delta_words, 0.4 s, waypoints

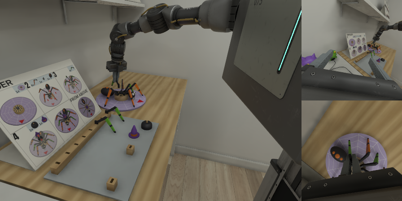R -194 379 1035, -13 98 16, 78 0 63, 5. L -223 180 87, -45 15 88, 89 4 44, 110. Base. Camera 485, 2 44 90, 100 -5 0

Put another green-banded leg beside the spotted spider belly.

R down 21 near 1 tipaway 0 close 5 L near 1 B500500500
